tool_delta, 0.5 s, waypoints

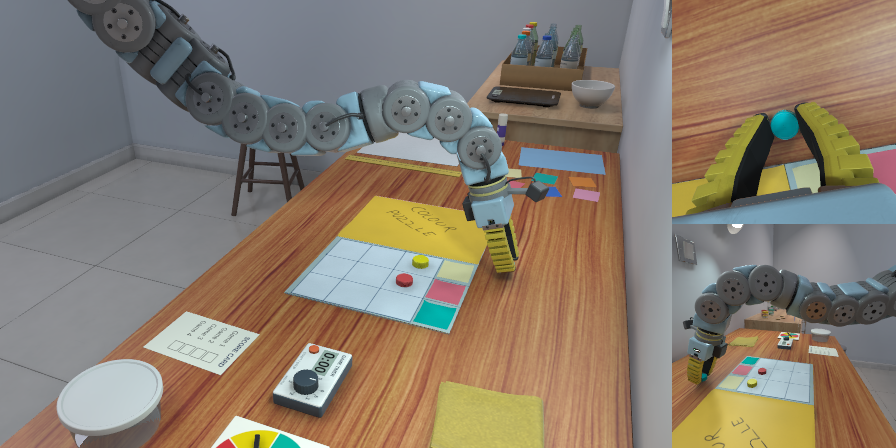R 298 520 870, 31 94 -13, -38 0 -92, 25. Camera 549, 0 45 89, 100 1 0

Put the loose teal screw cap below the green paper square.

R406638465500500500495
